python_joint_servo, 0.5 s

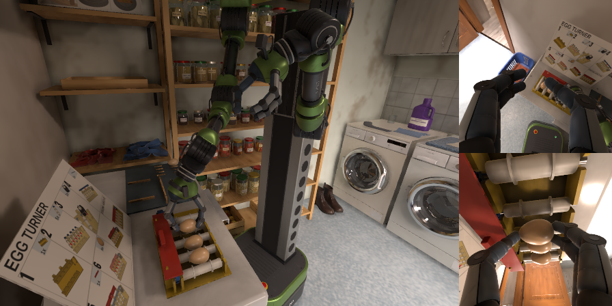R joints -37 28 49 -34 -47 -102, 597 132 922, 8 25 -97, -95 32 1, 48, tips 0 -33 145, 12 34 146, -12 30 147. L joints 23 7 139 51 -104 92, 531 301 1300, 69 12 -71, 18 -98 0, 29, tips 0 24 146, 12 -23 146, -12 -23 147. Torso joints 822. Base. Camera 879 626 1388, -63 -68 -37, -74 67 2
right.servo_j([-0.639, 0.494, 0.853, -0.597, -0.825, -1.783])
right.gripper.move(0.048)
right.move_thumb(0.000, -0.033, 0.145)
right.move_index(0.012, 0.034, 0.146)
right.move_middle(-0.012, 0.030, 0.147)
left.servo_j([0.409, 0.122, 2.428, 0.883, -1.814, 1.607])
left.gripper.move(0.029)
left.move_thumb(0.000, 0.024, 0.146)
left.move_index(0.012, -0.023, 0.146)
left.move_middle(-0.012, -0.023, 0.147)
torso.move(0.822)
base.move(0.000, 0.000, 0.000)

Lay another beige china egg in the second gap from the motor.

right.servo_j([-0.639, 0.520, 0.763, -0.633, -0.773, -1.732])
right.gripper.move(0.033)
right.move_thumb(0.000, -0.025, 0.144)
right.move_index(0.012, 0.027, 0.145)
right.move_middle(-0.012, 0.023, 0.145)
left.gripper.move(0.030)
left.move_thumb(0.000, 0.023, 0.146)
left.move_middle(-0.012, -0.022, 0.146)
